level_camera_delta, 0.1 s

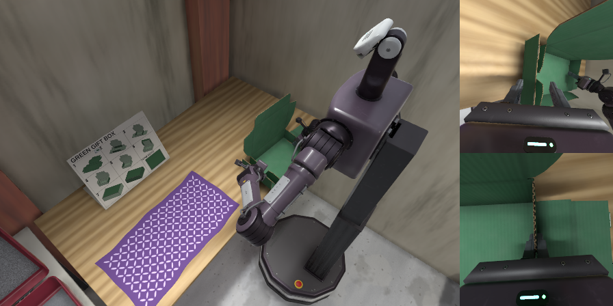R 390 1275 1131, -30 91 28, 68 0 73, 4. L 150 1147 839, 18 76 63, 57 -60 56, 55. Base. Camera 2073, 1 77 64, 100 -1 0

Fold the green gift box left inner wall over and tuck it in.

R503511499499500498501 L488512492505506486500 B500500500
